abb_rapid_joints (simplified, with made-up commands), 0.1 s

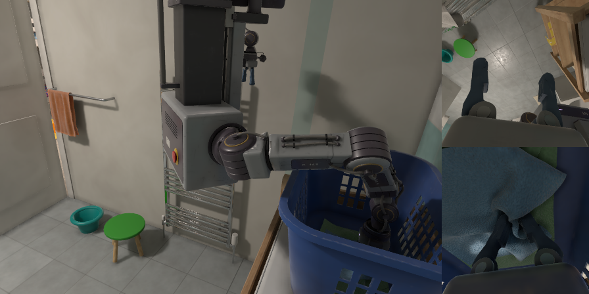R joints 111 39 27 86 42 -20 91, 411 -350 926, 0 0 -100, 70 -71 0, 9. L joints 162 8 -40 72 -77 -84 36, 353 369 1324, 0 0 -100, 0 -100 0, 72. Torso joints 579. Base. Camera -236 -743 1517, 36 85 -39, 93 -37 4
T_ROB_R: MoveAbsJ [111.1,39.2,27.2,85.6,42.0,-19.7,91.3], v10, fine, tool0;
T_ROB_R: g_MoveTo 8.8;
T_ROB_L: MoveAbsJ [161.6,8.2,-40.4,72.2,-76.6,-84.1,35.8], v10, fine, tool0;
T_ROB_L: g_MoveTo 72.0;
Set_torso [578.6];
Set_base [0.0,0.0,0.0];

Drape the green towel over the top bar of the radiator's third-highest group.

T_ROB_R: MoveAbsJ [111.0,39.2,27.2,85.5,41.9,-19.6,91.3], v20, fine, tool0;
T_ROB_R: g_MoveTo 48.8;
Set_base [-0.1,0.2,0.0];
